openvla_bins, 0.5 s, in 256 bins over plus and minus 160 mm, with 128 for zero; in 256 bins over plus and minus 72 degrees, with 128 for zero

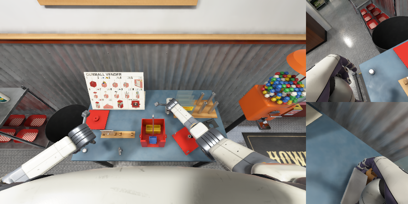R 117 48 965, -1 57 82, 11 -82 57, 84, tips 15 -2 124, 24 96 125, 6 97 125, -10 40 61, -21 40 55. L -354 214 641, 7 46 88, 99 -11 -2, 50, tips 15 -3 124, 15 -92 125, 6 -44 75, -10 -40 66, -21 -39 59. Base. Head 0 56. Camera 865, 0 -56 -83

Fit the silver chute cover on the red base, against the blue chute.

105 119 92 102 134 148 182 128 128 128 128 128 128 128 128 128 128 129 125 127 129 125 140 131 126 112 148 154 91 128 123 128 128 134 128 128 128 127 128 128 128 128 128 128 128 128 128 128 128
